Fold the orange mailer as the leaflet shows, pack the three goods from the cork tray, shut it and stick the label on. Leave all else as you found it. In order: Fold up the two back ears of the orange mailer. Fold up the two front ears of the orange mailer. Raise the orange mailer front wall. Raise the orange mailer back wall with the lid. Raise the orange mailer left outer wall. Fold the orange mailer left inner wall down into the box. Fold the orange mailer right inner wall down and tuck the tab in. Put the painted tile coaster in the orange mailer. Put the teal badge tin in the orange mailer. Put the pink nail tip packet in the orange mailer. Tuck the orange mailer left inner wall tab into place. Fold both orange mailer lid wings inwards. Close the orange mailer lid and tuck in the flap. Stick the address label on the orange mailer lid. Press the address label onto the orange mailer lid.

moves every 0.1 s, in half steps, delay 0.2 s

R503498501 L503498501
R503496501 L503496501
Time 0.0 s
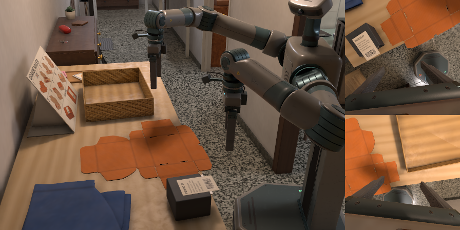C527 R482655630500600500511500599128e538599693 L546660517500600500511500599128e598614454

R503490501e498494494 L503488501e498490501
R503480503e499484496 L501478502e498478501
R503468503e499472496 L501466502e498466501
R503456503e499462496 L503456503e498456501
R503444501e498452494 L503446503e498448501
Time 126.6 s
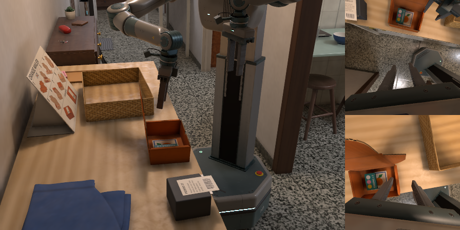C527 R487665603485599501518502598066e440591665 L558626582500600500451500587044e638533566

R444482638502526499500e423494599
R431488630502524499500
R414494622502524499500
R403498613502522499500
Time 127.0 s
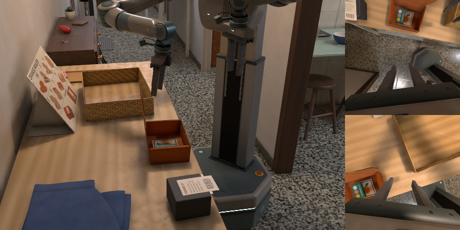C527 R480662625486599503532501595066e427590681 L558626582500600500451500587044e638533566

R396502607502520499500
R392504602502520499500e444484636
R393506600502518499500e451480637
R392504598502518499500e458476639
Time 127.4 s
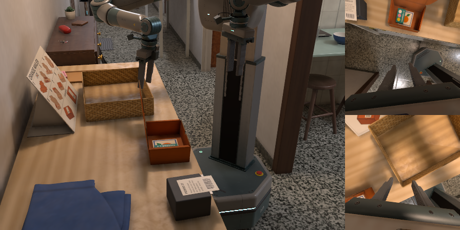C527 R464662643487599505543501590066e417589703 L558626582500600500451500587044e638533566

R393504600500518500500e469478639
R391504601501518502500e476476641
R391504601501518502500
R393504600500518500500
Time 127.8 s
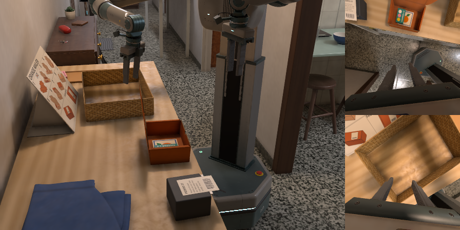C527 R447663659488599507552500586066e411585727 L558626582500600500451500587044e638533566

R392504598500520500500
R392504598500520500500
R392504598501518502500
R392504598501518502500
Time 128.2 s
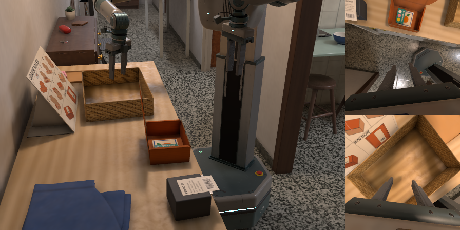C527 R430664675489599508560500580066e411581749 L558626582500600500451500587044e637533566

R394504597501518502500
R392502598500518500500
R392502598500518500500
R392502598500518500500
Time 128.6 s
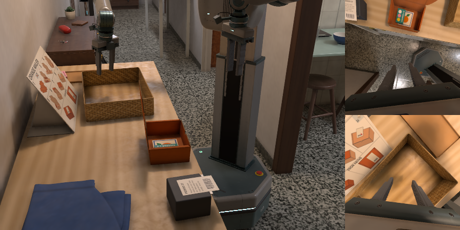C527 R412665691490599509568500573066e414577767 L558626582500600500451500587044e637533566

R393504600501518502500
R392504598501518502500
R394504597501518502500
R394502597501518502500
